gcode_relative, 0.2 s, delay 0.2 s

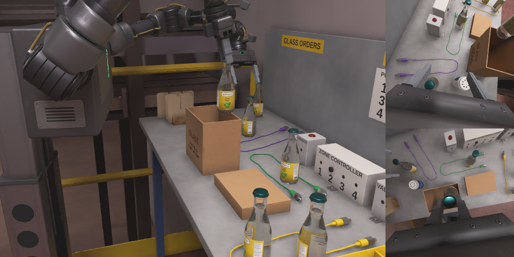R 492 4 356, 25 5 -97, 20 -98 0, 30. L 617 242 236, 13 -58 -81, -97 -25 3, 86. Base. Camera 286 -1029 504, 9 94 -33, 99 -10 0

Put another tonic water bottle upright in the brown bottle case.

T1 G91 G1 X0.0 Y0.0 Z0.0 A0.0 B0.0 C0.0 S0.0
T2 G91 G1 X6.9 Y11.0 Z-9.8 A3.3 B0.3 C0.8 S86.4
